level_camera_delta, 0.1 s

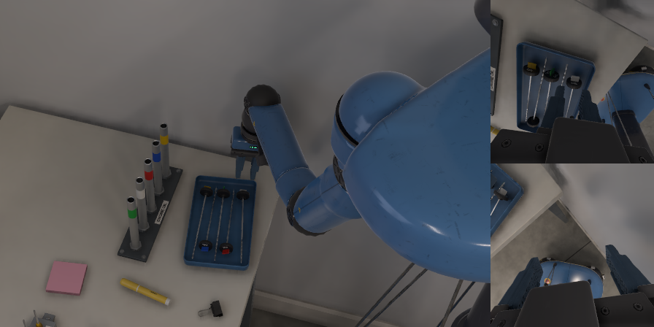R 291 1462 1179, -25 94 24, 69 0 72, 94. L 72 1510 1197, -11 99 -8, 99 11 -1, 24. Camera 1604, 4 78 63, 100 -5 0

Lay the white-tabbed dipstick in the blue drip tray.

R500500500 L506466487510499513538
